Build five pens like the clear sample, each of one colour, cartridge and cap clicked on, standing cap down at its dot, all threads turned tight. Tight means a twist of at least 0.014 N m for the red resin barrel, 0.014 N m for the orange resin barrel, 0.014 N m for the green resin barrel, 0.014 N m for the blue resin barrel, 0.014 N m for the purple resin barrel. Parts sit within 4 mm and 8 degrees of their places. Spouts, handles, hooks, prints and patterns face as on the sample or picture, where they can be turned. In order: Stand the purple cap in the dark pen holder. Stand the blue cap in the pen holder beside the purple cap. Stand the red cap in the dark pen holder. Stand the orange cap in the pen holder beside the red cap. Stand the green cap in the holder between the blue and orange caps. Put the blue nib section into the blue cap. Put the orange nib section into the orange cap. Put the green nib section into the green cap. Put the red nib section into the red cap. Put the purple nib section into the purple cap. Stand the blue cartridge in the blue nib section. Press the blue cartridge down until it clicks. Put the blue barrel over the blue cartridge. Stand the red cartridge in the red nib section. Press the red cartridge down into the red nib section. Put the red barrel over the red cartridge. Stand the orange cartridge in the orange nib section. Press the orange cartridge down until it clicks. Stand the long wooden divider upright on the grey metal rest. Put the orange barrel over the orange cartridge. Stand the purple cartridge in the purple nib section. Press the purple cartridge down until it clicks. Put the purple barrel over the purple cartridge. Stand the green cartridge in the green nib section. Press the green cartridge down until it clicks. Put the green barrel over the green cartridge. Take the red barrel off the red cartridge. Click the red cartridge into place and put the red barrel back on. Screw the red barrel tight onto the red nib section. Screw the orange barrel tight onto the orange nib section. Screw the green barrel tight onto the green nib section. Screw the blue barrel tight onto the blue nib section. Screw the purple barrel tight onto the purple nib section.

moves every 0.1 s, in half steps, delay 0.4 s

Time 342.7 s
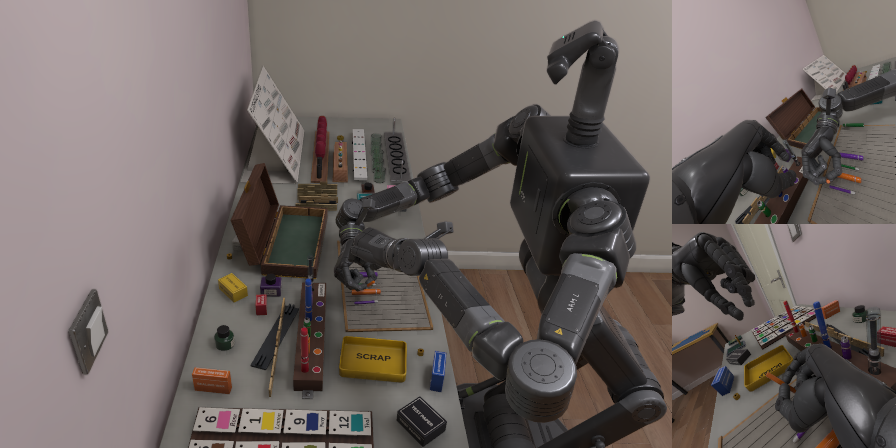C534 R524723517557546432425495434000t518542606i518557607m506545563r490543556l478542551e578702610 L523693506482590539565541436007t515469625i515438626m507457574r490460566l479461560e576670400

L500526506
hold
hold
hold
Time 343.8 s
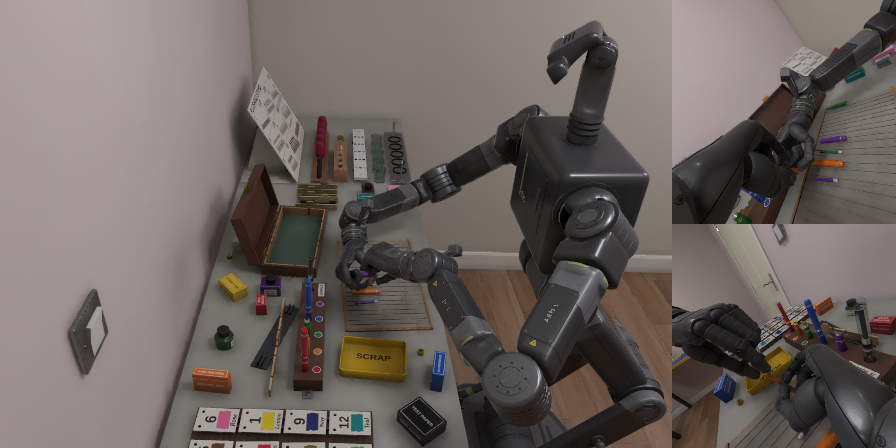C534 R524723517557542430423498436000t518542606i518557607m506545563r490543556l478542551e578703610 L526710514472591531557542430007t515469625i515438626m507457574r490460566l479461560e576682407

L494526503510498515500
L494534506510498513500
L494524506506500508500
L496512504
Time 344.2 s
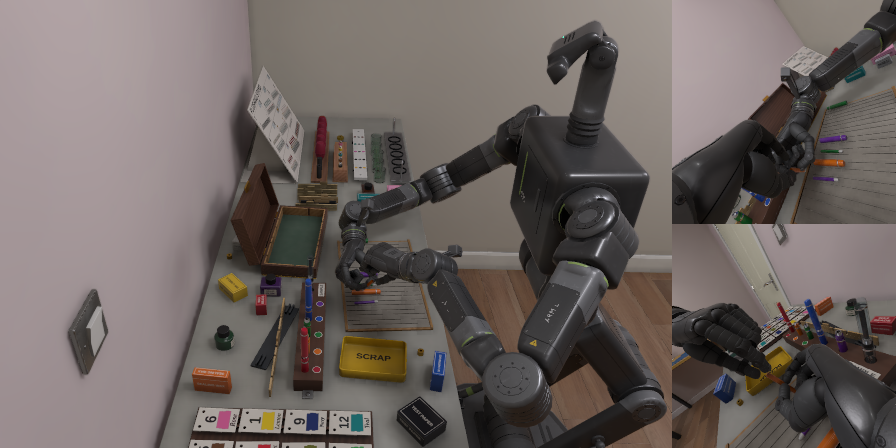C534 R524723517557542430423498436000t518542606i518557607m506545563r490543556l478542551e578703610 L526710514472591531557542430007t515469625i515438626m507457574r490460566l479461560e577683406

hold
hold
hold
hold
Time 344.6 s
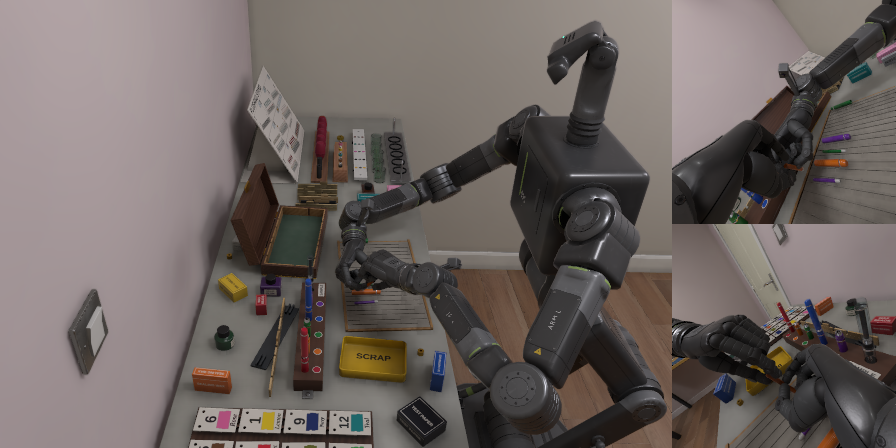C534 R524723517557542430423498436000t518542606i518557607m506545563r490543556l478542551e578703610 L524716515464586536554550433007t515469625i515438626m507457574r490460566l479461560e581689407

hold
L503498503
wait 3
Lt500496500i500504500
Lt500494500i500506500
